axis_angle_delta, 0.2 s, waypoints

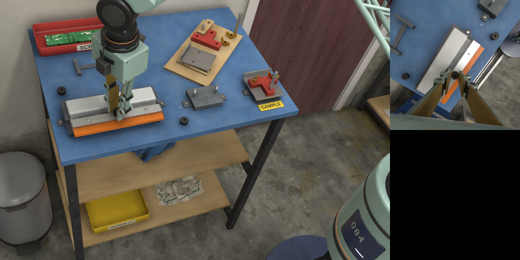R 670 -522 950, 0 -1 -100, -43 90 -1, 25. Camera 911 261 1869, -35 -54 -76, -91 37 15

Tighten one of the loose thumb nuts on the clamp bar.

position: 0.0 0.0 0.0; rotation: 0.00 0.00 -1.00 21.1; gripper: 1.7
